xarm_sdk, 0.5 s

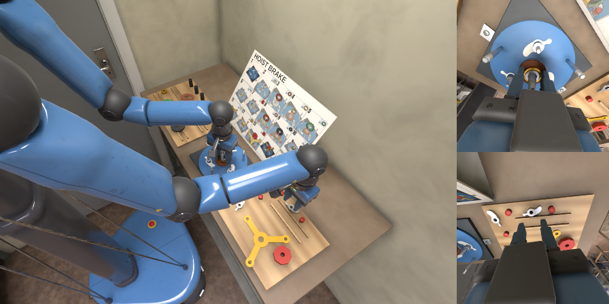R 545 -334 81, 0 0 -100, 9 -100 0, 32. L 456 -54 47, 0 0 -100, 50 -86 0, 36. Base. Camera 210 -524 790, 30 52 -80, 86 -51 -1
right.set_servo_cartesian([544.6, -333.9, 80.7, 179.8, 0.2, 5.4])
right.set_gripper_position(292)
left.set_servo_cartesian([455.9, -54.5, 47.5, 180.0, 0.3, 30.2])
left.set_gripper_position(324)
base.move(0.0, 0.0, 0.0)

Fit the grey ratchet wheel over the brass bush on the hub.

right.set_servo_cartesian([544.8, -333.9, 80.7, 179.8, 0.2, 5.4])
right.set_gripper_position(296)
left.set_servo_cartesian([455.9, -54.3, 52.5, 180.0, 0.3, 30.2])
left.set_gripper_position(459)
